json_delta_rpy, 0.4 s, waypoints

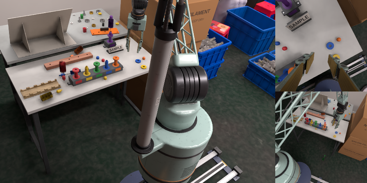R 767 -309 895, -1 1 -100, -62 -78 -1, 55. Base. Camera -435 635 1858, 56 -49 -67, -57 -81 11

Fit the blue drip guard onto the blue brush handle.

{"arm": {"position": {"x": 1.5, "y": -59.0, "z": -49.6}, "rotation": {"roll": -1.0, "pitch": -0.4, "yaw": -6.5}}, "base": {"forward": 0.1, "left": -0.1, "turn_left": 0.0}}
